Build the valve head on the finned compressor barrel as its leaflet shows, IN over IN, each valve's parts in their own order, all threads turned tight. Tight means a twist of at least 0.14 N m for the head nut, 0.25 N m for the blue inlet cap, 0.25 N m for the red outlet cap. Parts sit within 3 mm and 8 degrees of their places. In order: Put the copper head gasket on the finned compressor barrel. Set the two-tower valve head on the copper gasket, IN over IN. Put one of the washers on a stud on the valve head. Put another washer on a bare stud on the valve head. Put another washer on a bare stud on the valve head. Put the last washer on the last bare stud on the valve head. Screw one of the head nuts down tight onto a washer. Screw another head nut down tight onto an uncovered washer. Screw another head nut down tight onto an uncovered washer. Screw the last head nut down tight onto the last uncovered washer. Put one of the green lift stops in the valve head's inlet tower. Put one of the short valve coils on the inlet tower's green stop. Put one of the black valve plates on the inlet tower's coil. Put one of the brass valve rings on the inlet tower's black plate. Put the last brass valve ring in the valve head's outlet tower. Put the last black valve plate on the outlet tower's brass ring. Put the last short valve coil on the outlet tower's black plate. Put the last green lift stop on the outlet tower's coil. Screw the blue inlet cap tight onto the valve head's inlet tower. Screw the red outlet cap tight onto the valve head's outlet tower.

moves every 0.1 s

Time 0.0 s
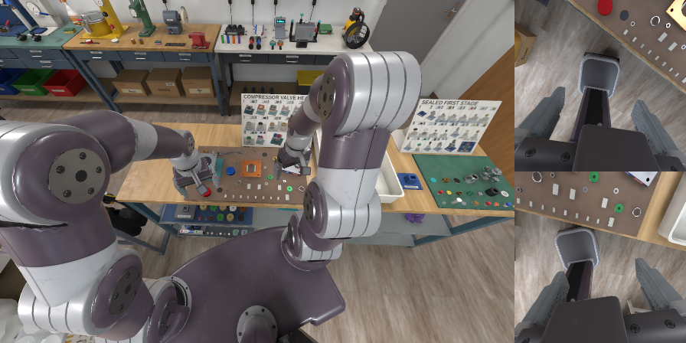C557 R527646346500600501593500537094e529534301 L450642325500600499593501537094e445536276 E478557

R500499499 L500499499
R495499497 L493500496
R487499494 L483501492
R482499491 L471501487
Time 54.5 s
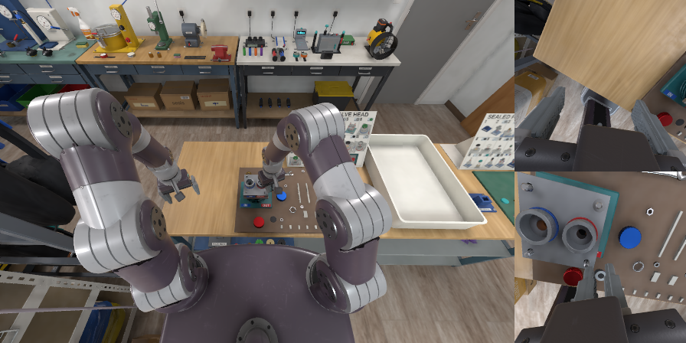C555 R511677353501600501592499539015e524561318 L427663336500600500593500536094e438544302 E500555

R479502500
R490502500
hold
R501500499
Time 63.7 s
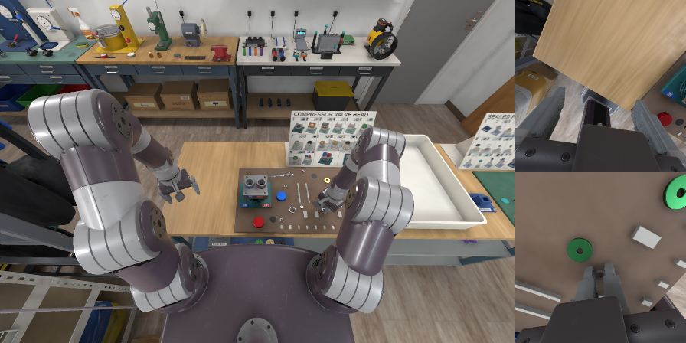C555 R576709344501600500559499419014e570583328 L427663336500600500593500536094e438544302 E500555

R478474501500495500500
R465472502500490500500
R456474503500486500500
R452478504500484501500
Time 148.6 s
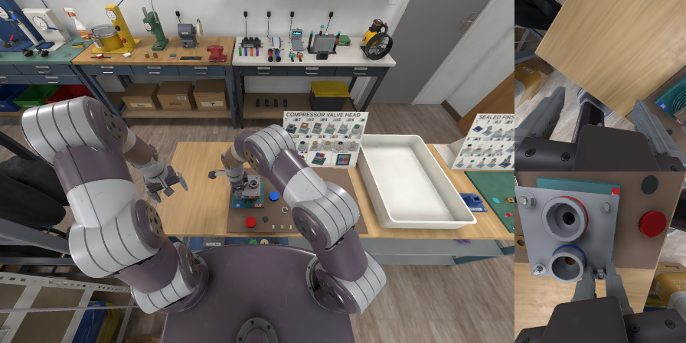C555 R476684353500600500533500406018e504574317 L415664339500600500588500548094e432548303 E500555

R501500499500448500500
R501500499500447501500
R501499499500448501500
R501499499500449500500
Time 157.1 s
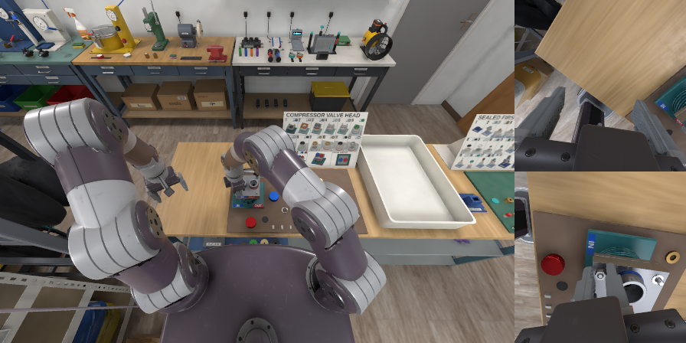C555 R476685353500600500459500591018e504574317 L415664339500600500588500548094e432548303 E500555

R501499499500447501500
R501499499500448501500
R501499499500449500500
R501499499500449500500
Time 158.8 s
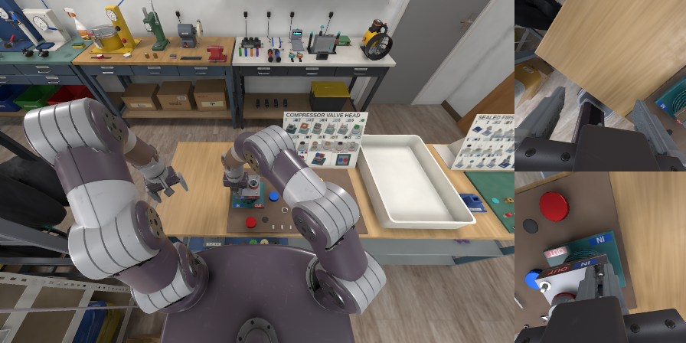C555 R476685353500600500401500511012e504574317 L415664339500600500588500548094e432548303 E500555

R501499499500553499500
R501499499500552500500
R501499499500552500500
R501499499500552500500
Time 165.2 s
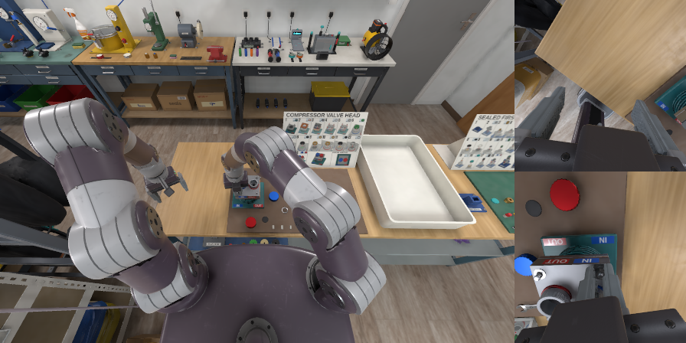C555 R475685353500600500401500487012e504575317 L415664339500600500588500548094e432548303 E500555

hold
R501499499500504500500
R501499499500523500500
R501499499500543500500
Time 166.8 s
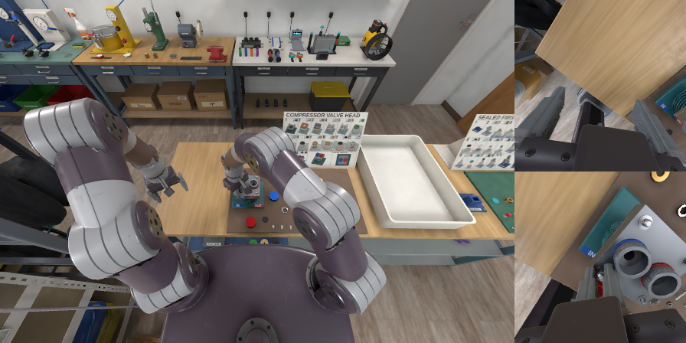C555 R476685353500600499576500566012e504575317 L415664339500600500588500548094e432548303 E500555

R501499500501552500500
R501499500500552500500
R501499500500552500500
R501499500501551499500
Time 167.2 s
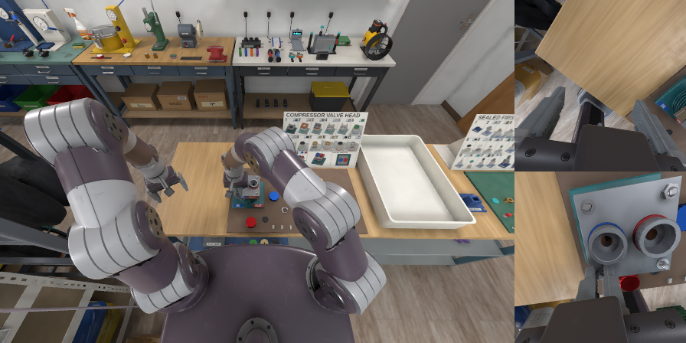C555 R476685353500600499600500491012e504575317 L415664339500600500588500548094e432548303 E500555

R501499500501552499500
R501499500500553500500
R502499500500552500500
R502499500501551500500
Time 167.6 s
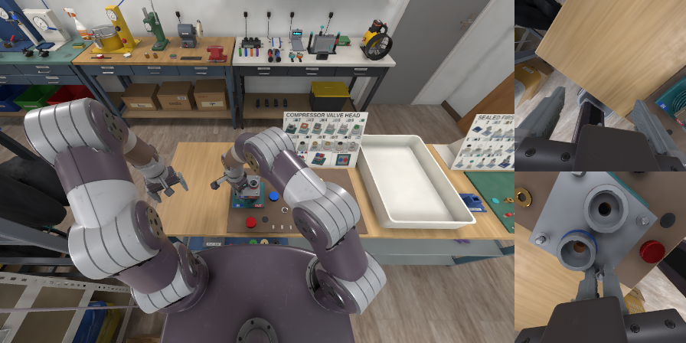C555 R476685353500600499570500429012e504575317 L415664339500600500588500548094e433548303 E500555

R502499500501552499500
R502499500500552499500
R502499500500552499500
R502499500501549499500
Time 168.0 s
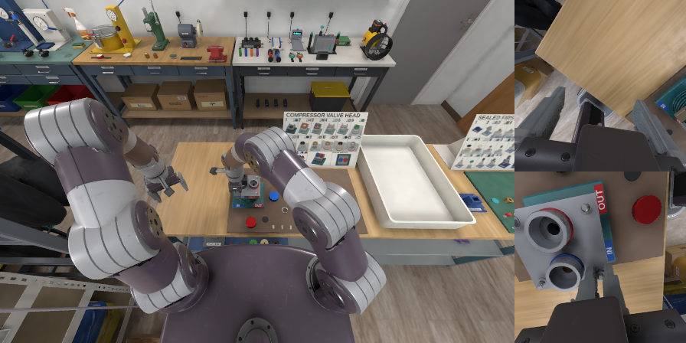C555 R476685353500600499498499400012e505575317 L415664339500600500588500548094e433548303 E500555

R502499499501530499500
R502499499501510500500
hold
R502499499500500500500
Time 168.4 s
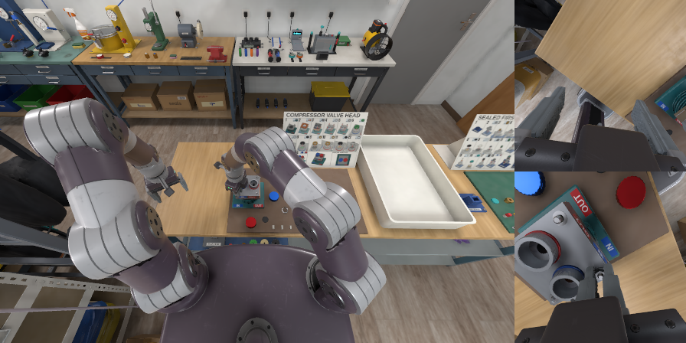C555 R476685353499600500461500408012e505575317 L415664339500600500588500548094e433548303 E500555

hold
R502499499500499500510
R502499499500499500506
hold
hold
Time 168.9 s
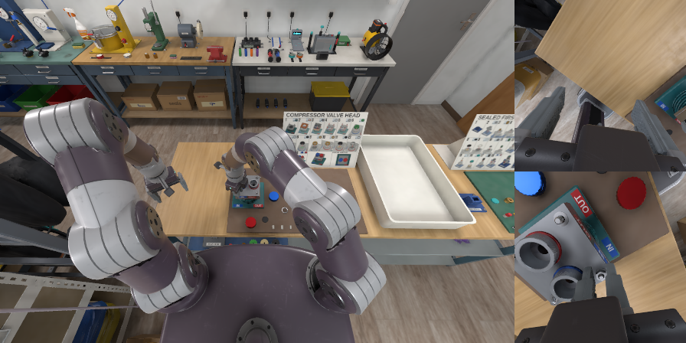C555 R476685353499600500461500408018e504575317 L415664339500600500588500548094e432548303 E500555

R500499499500496500500
R500499499500478500500
R501499499500458500500
R502499499500450500500
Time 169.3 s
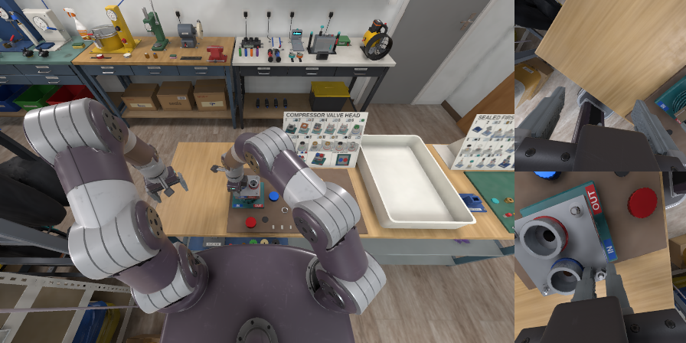C555 R476685353500600500484500401018e504575317 L415664339500600500588500548094e432548303 E500555

R502499499500447501500
R501499499500448501500
R501499499500448500500
R501499499500447500500
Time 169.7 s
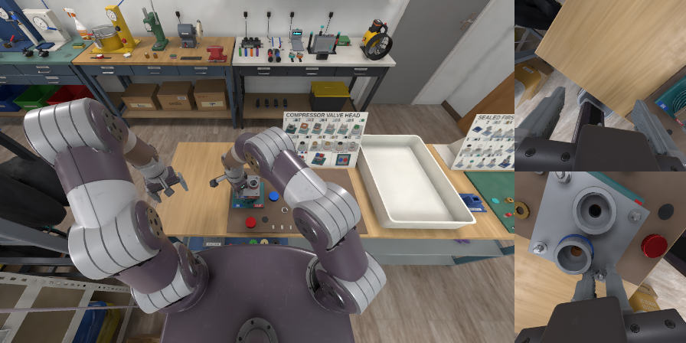C555 R476685353500600500568500426018e504575317 L415664339500600500588500548094e432548303 E500555

R500499499500447501500
R501499499500447501500
R501499499500448500500
R501499499500448500500
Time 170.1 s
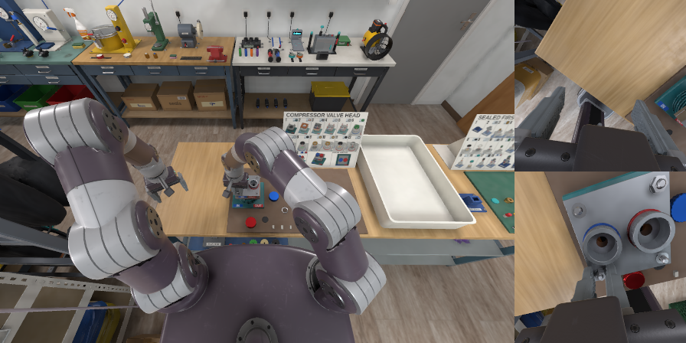C555 R476685353500600500600500498018e504575317 L415664339500600500588500548094e432548303 E500555

R501499499500448500500
R501499499500448500500
R501499499500448500500
R501499499500447500500
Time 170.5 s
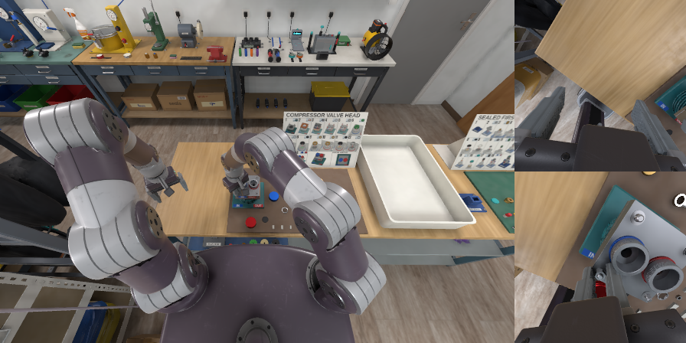C555 R476685353500600500570500571018e504575317 L415664339500600500588500548094e432548303 E500555

R501500499500448500500
R501500499500449501500
R501499499500448501500
R501498499500447500500
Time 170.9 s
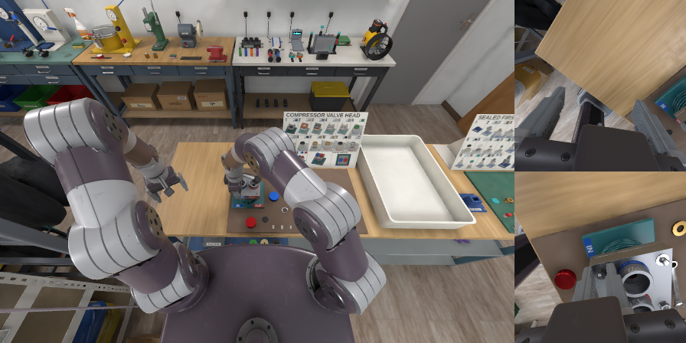C555 R476685353500600500498500600018e504575317 L415664339500600500588500548094e432548303 E500555

R501499499500448500500
R501499499500448500500
R501499499500448500500
R501499499500448501500
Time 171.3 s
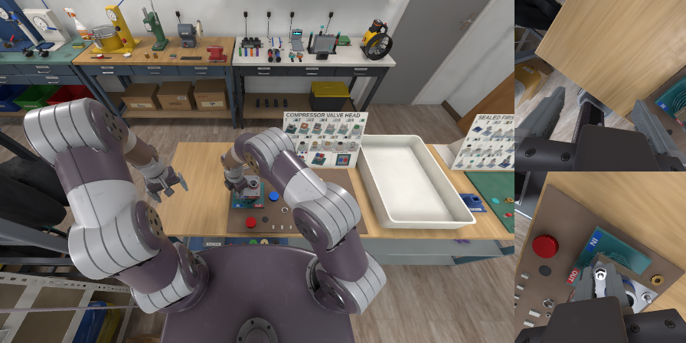C555 R476685353501600500427500568018e504575316 L415664339500600500588500548094e432548303 E500555

R501499499500447501500
R501499499500448501500
R501499499500452500500
R501499499500470500500
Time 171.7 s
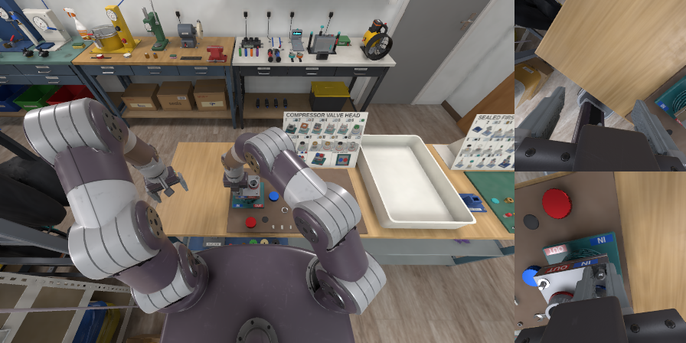C555 R476685353500600500400500496018e504575317 L415664339500600500588500548094e432548303 E500555

R501499499500490501500
hold
hold
R501500499500500500489
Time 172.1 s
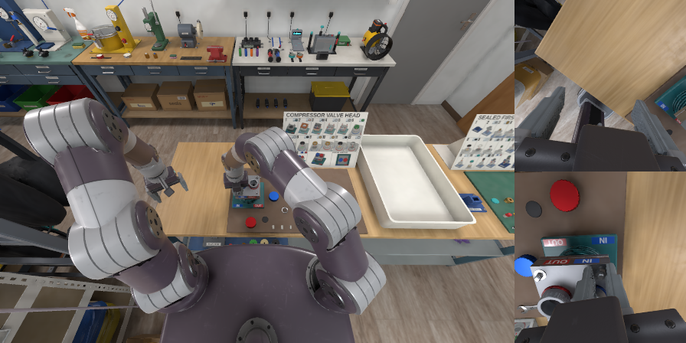C555 R476685353500600500401500487018e505575317 L415664339500600500588500548094e432548303 E500555

hold
hold
hold
hold
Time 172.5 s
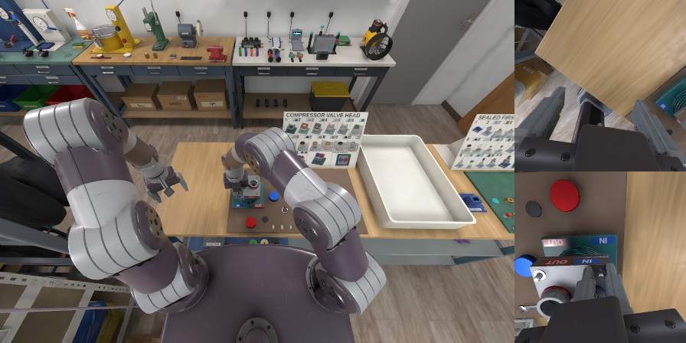C555 R476685353500600500401500487017e504575317 L415664339500600500588500548094e432548303 E500555

hold
hold
hold
R501499499501504500500
R501499499501522500500
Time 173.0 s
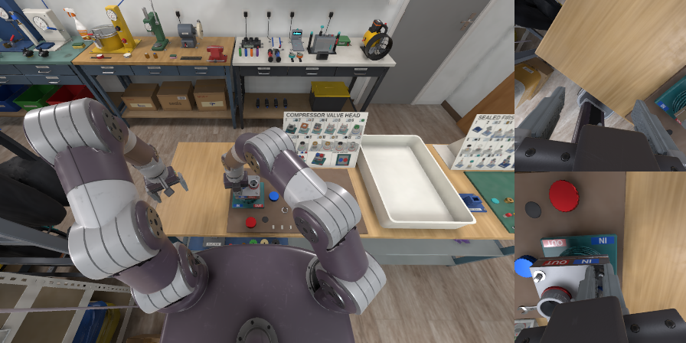C555 R476685353500600500401500488012e505575317 L415664339500600500588500548094e433548303 E500555

R501499499500542499500
R501499499500550499500
R501499499500552500500
R501499499500551500500
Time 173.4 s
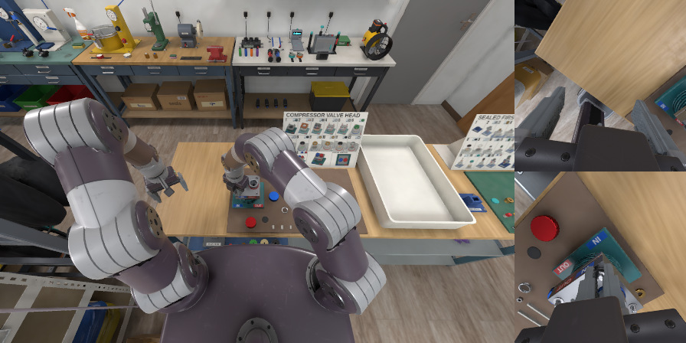C555 R476685353500600500418500557012e504575317 L415664339500600500588500548094e432548303 E500555

R501499499500551499500
R501499499500552499500
R501499499500551500500
R501499499500552500500
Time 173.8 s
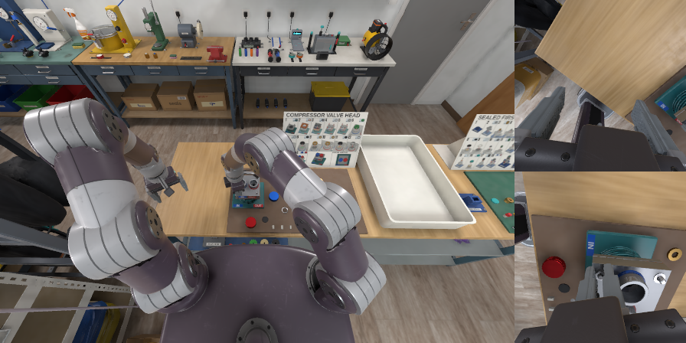C555 R476685353500600500483500599012e504575317 L415664339500600500588500548094e432548303 E500555

R501499499500552499500
R501499499500551499500
R501499500500551500500
R501499500500552500500
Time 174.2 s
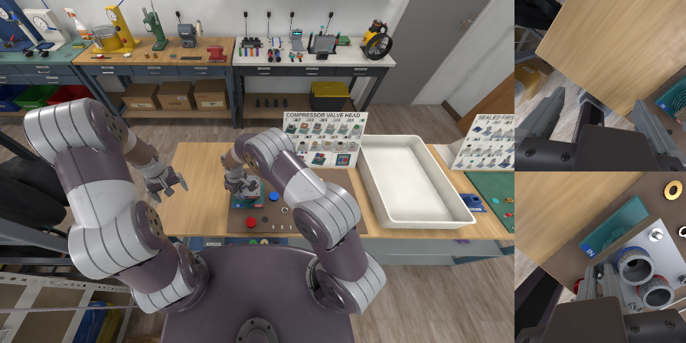C555 R476685353500600500558500581012e504575317 L415664339500600500588500548094e432548303 E500555

R501499500500552500500
R501499500500551500500
R501499500500552500500
R501499500500552499500
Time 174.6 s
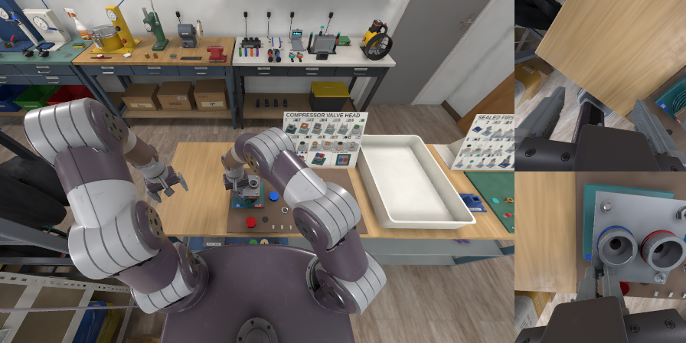C555 R476685353500600500597500525012e504575317 L415664339500600500588500548094e432548303 E500555

R501499500500552499500
R501499500501552500500
R501499500501548500500
R502499500500530500500
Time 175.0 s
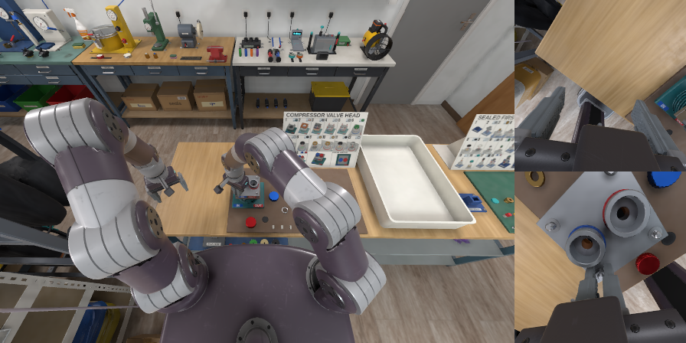C555 R476685353500600500581500442012e504575317 L415664339500600500588500548094e432548303 E500555

R502499500500510500500
hold
hold
R502499500500518499500
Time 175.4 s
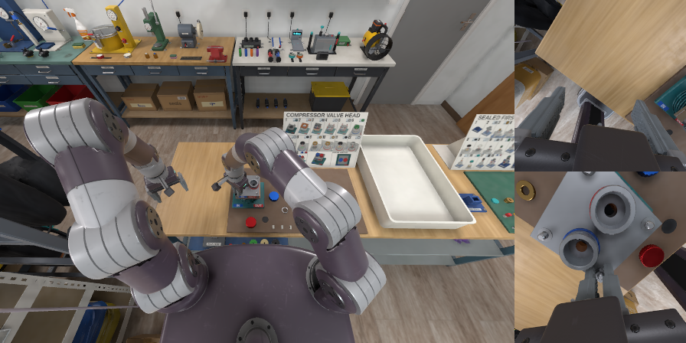C555 R476685353499600500575500434012e505575317 L415664339500600500588500548094e433548303 E500555

R502499500500537499500
R502499500500542499500
R502499500500542499500
R502499500501538499500
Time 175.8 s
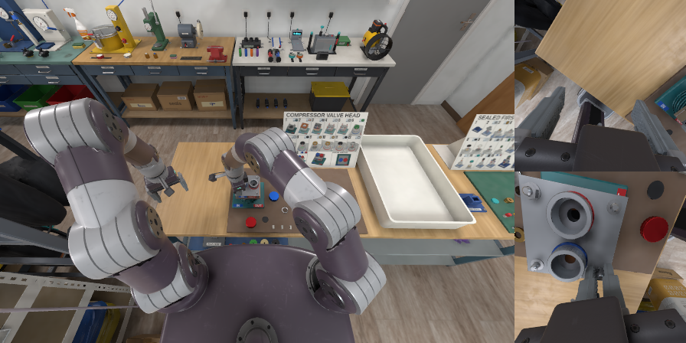C555 R476685353500600499533499406012e505575317 L415664339500600500588500548094e433548303 E500555

R502499500501532500500
R502499499500524500500
R501499499500518500500
R501499499500511500500
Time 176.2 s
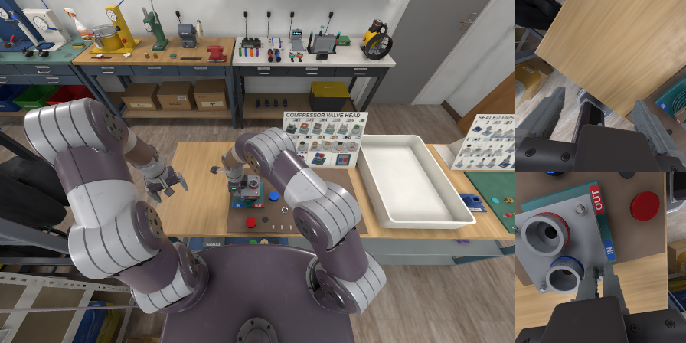C555 R476685353499600500491500400012e505575317 L415664339500600500588500548094e433548303 E500555

hold
hold
R501499500500520499500
R501499500500536499500
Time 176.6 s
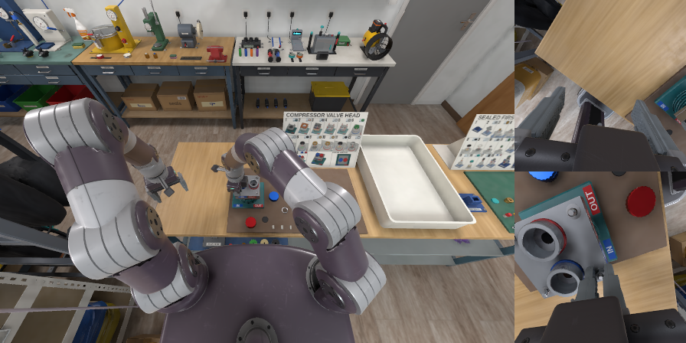C555 R476685353500600499473499404013e504575317 L415664339500600500588500548094e432548303 E500555

R501499499501526500500
R501499500501510500500
hold
hold
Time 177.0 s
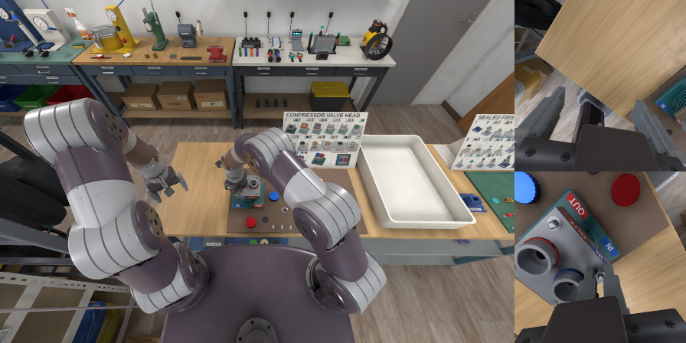C555 R476685353500600500452500412013e504575317 L415664339500600500588500548094e432548303 E500555

R501499499500501500510
R501499499500501500505
hold
hold
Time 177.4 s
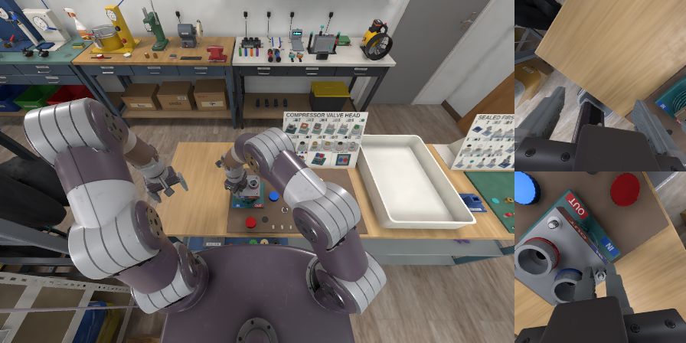C555 R476685353500600500452500412018e504575317 L415664339500600500588500548094e432548303 E500555

R501499499
R501496499
R501492499
R501486499
